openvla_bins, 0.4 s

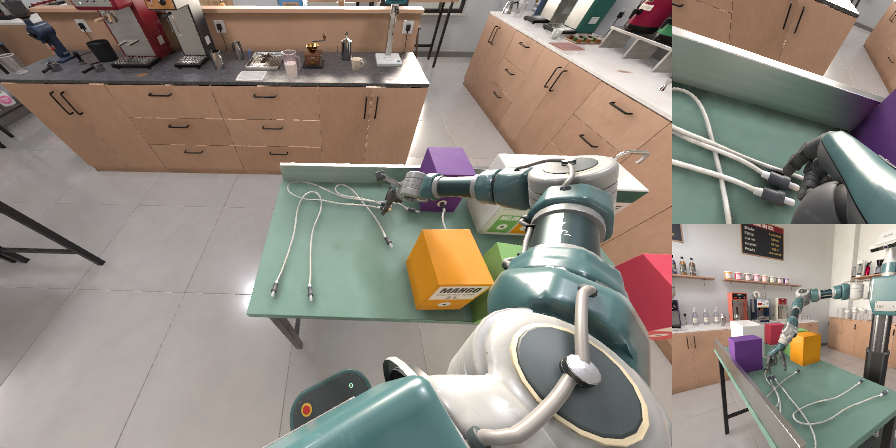R 189 -76 853, -27 57 78, 29 -72 63, 46, tips 15 4 126, 15 86 126, 6 44 74, -10 40 66, -22 39 60. Base. Camera 686, 0 -61 -80

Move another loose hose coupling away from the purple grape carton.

122 127 134 128 120 118 72 128 138 128 128 116 128 128 128 128 128 128 128 128 128 128 128 128 128
